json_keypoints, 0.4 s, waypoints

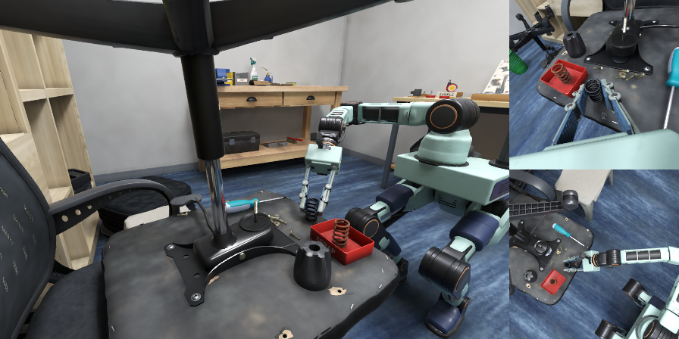R 542 -37 591, 63 49 -60, 62 -78 1, 32. Base. Camera 942 390 886, -45 -83 -33, -88 47 0
{"arm": {"points": [466.5, -95.6, 663.7, 526.1, -16.6, 590.9, 558.1, -57.2, 591.5]}, "base": [0.0, 0.0, 0.000]}

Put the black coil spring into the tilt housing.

{"arm": {"points": [483.2, -89.9, 733.9, 557.0, -28.7, 661.0, 568.3, -45.2, 661.3]}, "base": [0.0, 0.1, 0.000]}
